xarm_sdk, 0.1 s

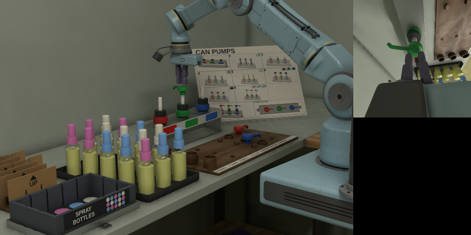R 708 -80 985, 0 0 -100, -100 -9 0, 12. Base. Camera -595 1309 1298, 67 -71 -22, -73 -69 -2
arm.set_servo_cartesian([708.0, -79.9, 985.4, -179.9, 0.2, -85.1])
arm.set_gripper_position(141)
base.move(0.0, 0.0, 0.0)

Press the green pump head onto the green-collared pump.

arm.set_servo_cartesian([706.7, -80.5, 977.8, -179.7, 0.1, -85.1])
base.move(0.0, 0.1, 0.0)
